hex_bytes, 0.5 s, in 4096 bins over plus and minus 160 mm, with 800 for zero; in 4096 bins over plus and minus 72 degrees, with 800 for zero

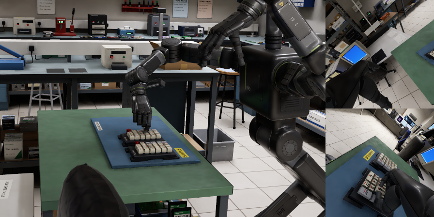R -48 536 1718, 1 100 0, 27 0 -96, 6, tips 18 32 107, 18 60 109, 7 45 62, -10 42 56, -22 42 51. L 167 179 1221, 0 100 0, 96 0 27, 96, tips 15 12 123, 21 -106 124, 4 -106 125, -13 -107 122, -28 -104 102. Base. Camera 589, 1 25 97, 100 -4 0

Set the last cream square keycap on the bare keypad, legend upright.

7FA80A80E800800800FFF8008008008008008008008008008008008008008008008068007FE800800800000800800800800800800800800800800800800800800800800800800
